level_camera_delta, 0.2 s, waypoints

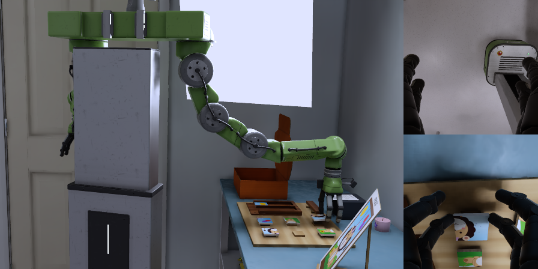R 488 510 1526, 0 100 0, 2 0 -100, 63, tips 18 -39 147, 18 39 147, -18 32 148, -18 -31 149. L -534 372 1864, 0 100 0, 97 0 -23, 126, tips 18 74 147, 18 -74 147, -18 -74 147, -18 74 147. Base. Camera 560, 0 14 99, 100 -3 0

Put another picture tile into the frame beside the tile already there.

R483489510500519500499t500500500i500500500m500483497r500517496 L500500500500500500500 B500500500
